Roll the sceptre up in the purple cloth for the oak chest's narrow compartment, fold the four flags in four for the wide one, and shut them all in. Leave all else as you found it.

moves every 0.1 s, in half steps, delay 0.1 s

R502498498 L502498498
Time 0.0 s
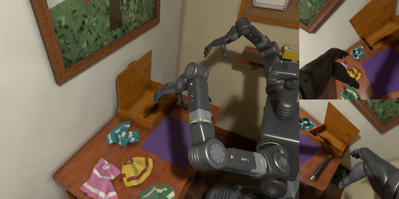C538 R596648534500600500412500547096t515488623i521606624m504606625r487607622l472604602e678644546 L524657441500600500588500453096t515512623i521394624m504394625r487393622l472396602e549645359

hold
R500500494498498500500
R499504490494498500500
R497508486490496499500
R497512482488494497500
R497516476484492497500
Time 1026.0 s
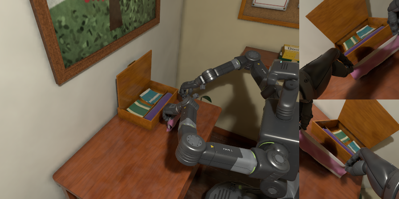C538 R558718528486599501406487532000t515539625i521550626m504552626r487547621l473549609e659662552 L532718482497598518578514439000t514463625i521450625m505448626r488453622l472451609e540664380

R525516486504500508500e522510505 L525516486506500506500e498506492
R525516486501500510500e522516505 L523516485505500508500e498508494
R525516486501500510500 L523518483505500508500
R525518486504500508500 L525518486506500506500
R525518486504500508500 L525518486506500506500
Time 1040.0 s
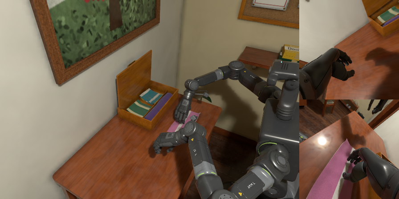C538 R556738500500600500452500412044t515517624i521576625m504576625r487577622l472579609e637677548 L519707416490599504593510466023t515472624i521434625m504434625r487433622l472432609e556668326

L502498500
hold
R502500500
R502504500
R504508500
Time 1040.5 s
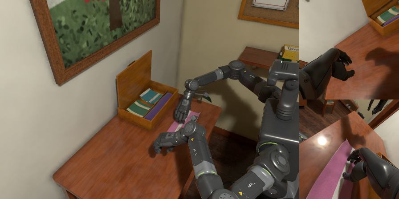C538 R556738500500600500452500412044t515517624i521576625m504576625r487577622l472579609e637677548 L519707416490599504593510466023t515472624i521434625m504434625r487433622l472432609e556667326

R504512500
R504512500
R504512500
R504512500
R504510500
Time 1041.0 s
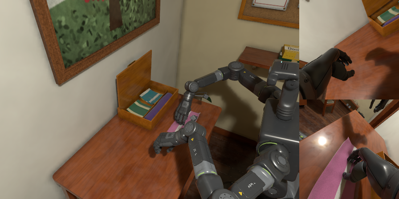C538 R557742500500600500452500412044t515517624i521576625m504576625r487577622l472579609e637678548 L519707416490599504593510466023t515472624i521434625m504434625r487433622l472432609e556667326

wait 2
R502506500
hold
Rt501501500
Rt500506500i500496500m500495500r500495500l500495500
hold
Rt500505500i500496500r500495500l500495500
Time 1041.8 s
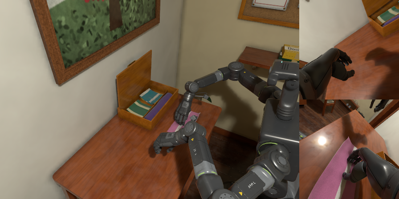C538 R557742500500600500452500412043t515517624i521575625m504576625r487576622l472578609e637679548 L519707416490599504593510466023t515472624i521434625m504434625r487433622l472432609e556667326

Rt500505500i500496500m500496500r500495500l500495500
Ri500496500m500496500r500495500l500495500
Rt500505500i500496500m500496500r500495500l500495500
Rt500505500i500496500m500496500r500495500l500495500
Rt500506500i500496500m500496500r500495500l500495500
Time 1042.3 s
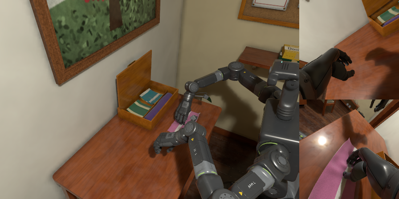C538 R557742500500600500452500412033t515520625i521569625m504568625r487567622l472569609e637679548 L519707416490599504593510466023t515472624i521434625m504434625r487433622l472432609e556667326

Rt500506500i500496500m500496500r500495500l500495500
Rt500507499i500496500m500496500r500495500l501495500
Rt501502499i500496500m500496500r500495500l501495500
Ri500496500m500495500r500495500l500495500
Ri500495500m500495500r500495500l500495500
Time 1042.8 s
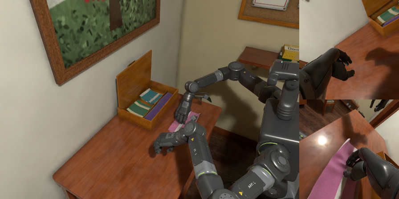C538 R557742500500600500452500412024t514524624i521563625m504563625r487560622l473562609e637679548 L519707416490599504593510466023t515472624i521434625m504434625r487433622l472432609e556667326

Rm500495500r500495500l500495500
Ri500495500m500495500r500495500l500495500
Ri500495500m500495500r500495500l500495500
Ri500495500m500495500r500495500l500495500
Ri500495500m500495500r500495500l500495500
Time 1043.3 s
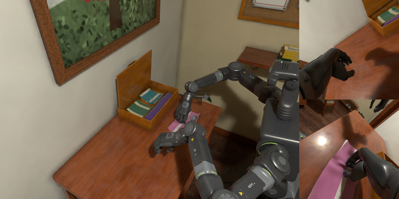C538 R557742499500600499452499412018t515523624i521557626m504556625r487552622l472554609e637679548 L519707416490599504593510466023t515472624i521434625m504434625r487433622l472432609e556667326

Ri500494500m500495500
Ri500494500m500495500
Ri501494499m500495500
Rt500508499m500499499
Rt501516497i500494497m500498498
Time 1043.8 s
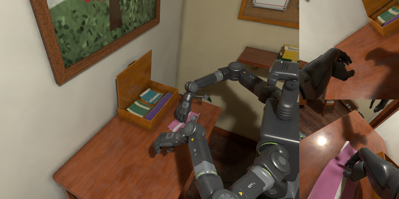C538 R557742499500600499452499412010t515524624i521549625m504548625r487547622l472549609e637679548 L519707416490599504593510466023t515472624i521434625m504434625r487433622l472432609e556667326

Rt501524494i498491496m500497498
R504506500t502522494i498490496m500495498
hold
Rt502518494i500489495m501495498
Rt502519494
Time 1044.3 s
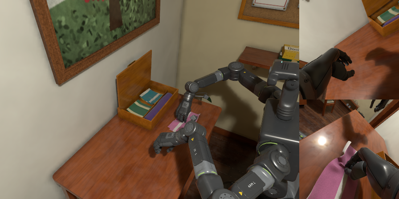C538 R557742500500600500452500412000t515533623i519547624m503546624r487547622l472549609e637679548 L519707416490599504593510466023t515472624i521434625m504434625r487433622l472432609e556667326

Rt502520494i499489495m501495498
hold
Ri496492496
Rt502520493
hold
Ri496491496
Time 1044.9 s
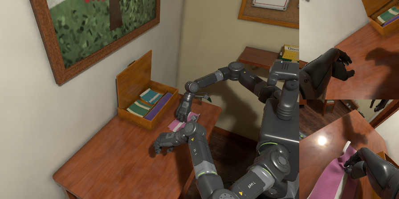C538 R557742500500600500452500412000t515535623i524545624m504546624r487547622l472549609e637679548 L519707416490599504593510466023t515472624i521434625m504434625r487433622l472432609e556667326

hold
hold
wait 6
R502500500
R502492500
R502480500
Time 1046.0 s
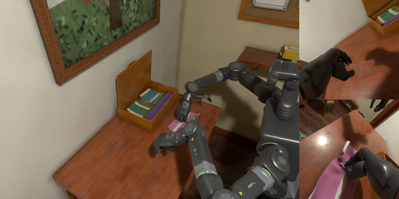C538 R557742500500600500452500412000t514535624i523545624m504546625r487547622l472549609e637679548 L519707416490599504593510466023t515472624i521434625m504434625r487433622l472432609e556667326

R504470500
R504466500
R502466500
R500466500
R502468500e500480498
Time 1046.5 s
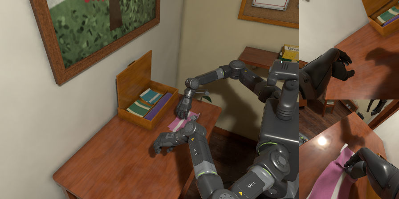C538 R557735499500600500452500412000t514535624i523545624m504546625r487547622l472549609e638676548 L519707416490599504593510466023t515472624i521434625m504434625r487433622l472432609e556667326

R502468500
R502468500
R502466500
R502466500
R502468500
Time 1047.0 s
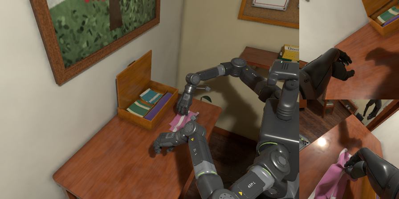C538 R557726500500600500452500412000t514535624i523545624m504546625r487547622l472549609e638672548 L519707416490599504593510466023t515472624i521434625m504434625r487433622l472432609e556667326

R502468500
R502474500
R502482500
R502490500
hold
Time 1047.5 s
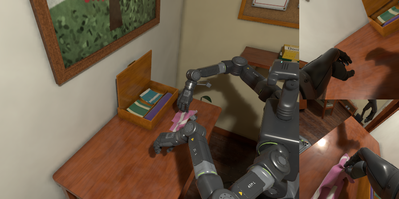C538 R557720500500600500452500412000t514535624i523545624m504546625r487547622l472549609e639670547 L519707416490599504593510466023t515472624i521434625m504434625r487433622l472432609e556667326

hold
hold
hold
hold
hold
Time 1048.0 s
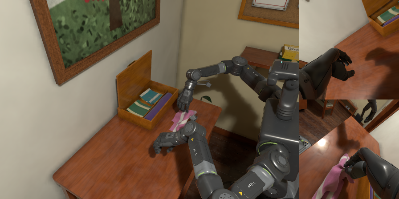C538 R557720500500600500452500412000t514535624i523545624m504546625r487547622l472549609e639669547 L519707416490599504593510466023t515472624i521434625m504434625r487433622l472432609e556667326

hold
hold
hold
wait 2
R508498496
R514498493
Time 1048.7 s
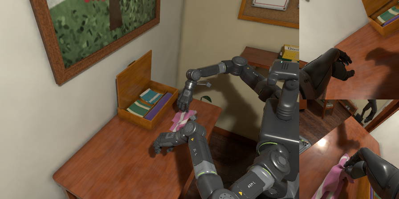C538 R557720500500600500452500412000t514535624i523545624m504546625r487547622l472549609e639669547 L519707416490599504593510466023t515472624i521434625m504434625r487433622l472432609e556667326

R523498489
R527498488e516490505
R529500486
R531500486
R531504486
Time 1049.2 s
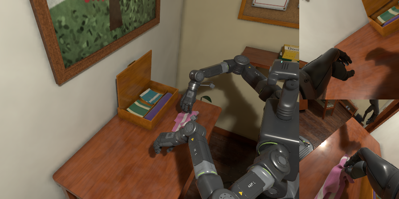C538 R562720497500600500452500412000t514535624i523545624m504546625r487547622l472549609e642668549 L519707416490599504593510466023t515472624i521434625m504434625r487433622l472432609e556667326

R529504486
R527508486
R527510486
R527512486
R527514488
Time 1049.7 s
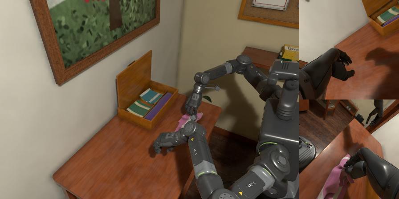C538 R569722493500600500452500412000t514535624i523545624m504546625r487547622l472549609e647669551 L519707416490599504593510466023t515472624i521434625m504434625r487433622l472432609e556667326

R527514488
R525514487e512494503
R523510489e510498503
R517506491e508498502
Re500502500
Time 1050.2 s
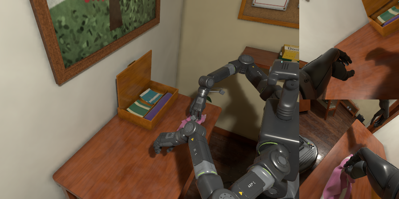C538 R575726490500600500452500412000t514535624i523545624m504546625r487547622l472549609e650669552 L519707416490599504593510466023t515472624i521434625m504434625r487433622l472432609e556667326

hold
R502498500
hold
hold
R502502500
R504506498
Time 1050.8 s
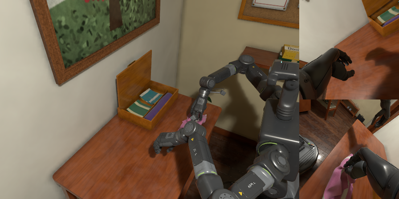C538 R576727489500600500452500412000t514535624i523545624m504546625r487547622l472549609e651669552 L519707416490599504593510466023t515472624i521434625m504434625r487433622l472432609e556667326

R506512498
R508518496
R508518496
R508512496
R506506498
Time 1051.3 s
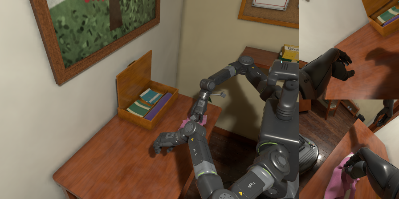C538 R578731489500600500452500412000t514535624i523545624m504546625r487547622l472549609e651671552 L519707416490599504593510466023t515472624i521434625m504434625r487433622l472432609e556667326

hold
R502500500
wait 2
Rt503519493m501496498l500501500
Rt502511497i498499499m500504500r500507501l499506501
Rt501498500i499512502m500516502r499518502l499516501
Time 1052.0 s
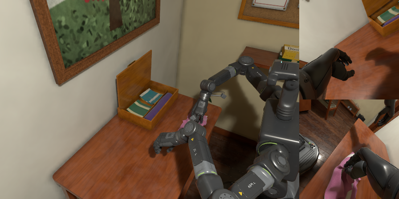C538 R578732488500600500452500412000t514535624i523545624m504546625r487547622l472549609e651671552 L519707416490599504593510466023t515472624i521434625m504434625r487433622l472432609e556667326

Rt501491501i499521502m500519501r499519500l500518500
Rt501490501i499523501m500516500r501513499l501513500
Rm500509500r501507498l501506499
Rt500497500i500507499m500504500l501504499
Ri500501500
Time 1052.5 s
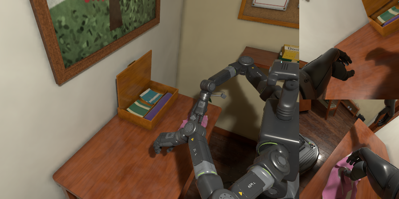C538 R578732488500600500452500412027t515526625i521568625m504567625r488567621l472568610e651671552 L519707416490599504593510466023t515472624i521434625m504434625r487433622l472432609e556667326

hold
hold
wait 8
R502492500 L507500510500504500500t500502500i500498500m500498500r500498500l500498500
R502484502500502500500 L513502523498512498500
R502474502500506500500 L518506535498520498500
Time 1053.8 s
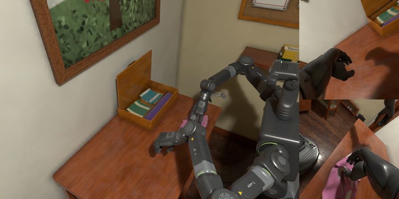C538 R578731488500600500452500412027t515526624i521568626m504568626r488569621l473570609e651671552 L520707417491599504593510464025t515473624i521433625m504433625r487433622l472431609e556667327

R502468504500508500500 L519508543498524498500
R502466504502506502500 L523508548498528496500e484492529
R502468506500506500500 L525510552498528496500e484488529
R501474512500510500500 L525512552498528496500
R501482520500516500500 L527514554498526496500
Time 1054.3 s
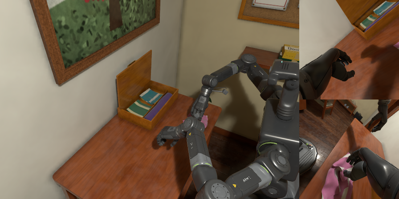C538 R578724490500600500447500415027t515526624i521568626m504568626r488569621l473570609e654668552 L525710429495600503582506443027t515474624i521432625m504432625r487432622l472430609e552665333

R500488530500520500500 L527516558498526498500
R500496538500524500500e528490504 L531520558498524500500
R499500542500526500500 L533522558498524498500
R499500542500524500500 L531520558500524498500
R497502542500524500500 L529520558500524498500e483496551
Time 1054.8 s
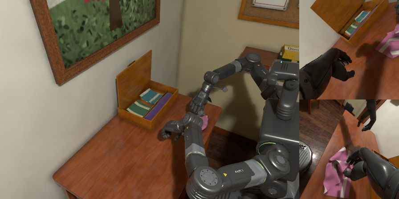C538 R577722499500600500431500428027t515526624i521568626m504568626r488569621l473570609e660666553 L533716445498600502567503426027t515474624i521432625m504432625r487432622l472430609e546665345

R497504544502526500500 L531522558498522498500e483498555
R499504544502526500500 L531522558498522500500e483506555
R499506542500526500500 L530522560500524498500e485510555
R498510538500526500500 L531522558500524498500e488506557
R496516534502524502500 L529528554500520500500
